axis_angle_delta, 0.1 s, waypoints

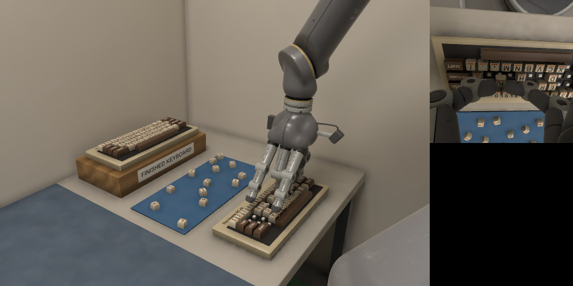R 510 -154 58, -2 6 -100, -33 94 7, 9, tips 0 -18 158, 30 118 163, 0 14 160, -30 118 163. Camera -16 405 497, 76 -51 -41, -56 -83 0

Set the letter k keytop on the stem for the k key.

position: 0.1 0.0 -1.3; rotation: -0.33 0.17 -0.93 0.2; gripper: 0.7; thumb: 0.0 0.0 0.0; index: 0.0 0.0 0.0; middle: 0.0 -0.1 -0.1; ring: 0.0 0.0 -0.1
